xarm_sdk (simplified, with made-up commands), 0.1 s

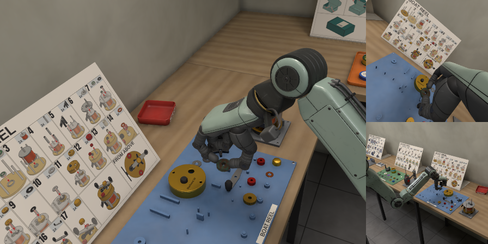R 646 179 115, 0 0 -100, 84 55 0, 12, tips 22 34 129, 24 76 131, 8 54 75, -13 51 67. Base. Camera 185 474 635, 73 -33 -60, -47 -88 -8
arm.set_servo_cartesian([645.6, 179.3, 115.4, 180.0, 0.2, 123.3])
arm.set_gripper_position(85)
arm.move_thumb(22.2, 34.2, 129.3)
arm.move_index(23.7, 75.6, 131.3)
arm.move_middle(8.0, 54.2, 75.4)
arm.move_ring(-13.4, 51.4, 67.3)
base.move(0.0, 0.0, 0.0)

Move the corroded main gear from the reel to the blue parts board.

arm.set_servo_cartesian([634.3, 196.5, 68.8, 179.8, -0.1, 123.4])
arm.set_gripper_position(0)
arm.move_thumb(22.2, 37.6, 127.6)
arm.move_index(24.6, 70.3, 128.7)
arm.move_middle(8.0, 53.4, 76.1)
arm.move_ring(-13.4, 50.6, 67.9)
